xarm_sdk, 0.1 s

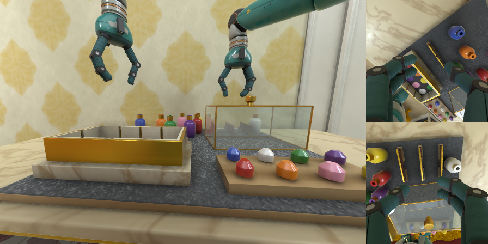R 657 -147 964, -1 -1 -100, 0 -100 1, 45, tips 0 -38 146, 12 25 147, -12 24 147. L 521 223 997, -2 2 -100, 79 -61 -3, 45, tips 0 38 146, 12 -25 147, -12 -25 147. Base. Head 5 8. Camera 181 8 918, 99 9 -14, 9 -100 0
right.set_servo_cartesian([656.6, -146.8, 964.1, 179.3, 0.5, -0.3])
right.set_gripper_position(303)
right.move_thumb(0.0, -37.6, 145.8)
right.move_index(11.5, 24.7, 146.9)
right.move_middle(-11.5, 24.4, 146.9)
left.set_servo_cartesian([520.8, 222.9, 996.5, -178.3, 0.0, 52.0])
left.set_gripper_position(306)
left.move_thumb(0.0, 37.6, 146.1)
left.move_index(11.5, -24.9, 147.0)
left.move_middle(-11.5, -24.8, 147.0)
base.move(0.0, 0.0, 0.0)
head.move(5.0, 8.0)

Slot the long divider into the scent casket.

right.set_servo_cartesian([656.7, -147.0, 964.7, 179.3, 0.4, -0.3])
right.set_gripper_position(206)
right.move_thumb(0.0, -25.6, 145.9)
right.move_index(11.5, 20.7, 146.9)
right.move_middle(-11.5, 20.4, 146.9)
left.set_servo_cartesian([522.2, 205.9, 972.5, -177.9, 0.3, 61.5])
left.set_gripper_position(209)
left.move_thumb(0.0, 25.6, 146.1)
left.move_index(11.5, -20.9, 147.0)
left.move_middle(-11.5, -20.9, 147.0)
base.move(0.0, -0.1, 0.0)
head.move(4.9, 8.0)
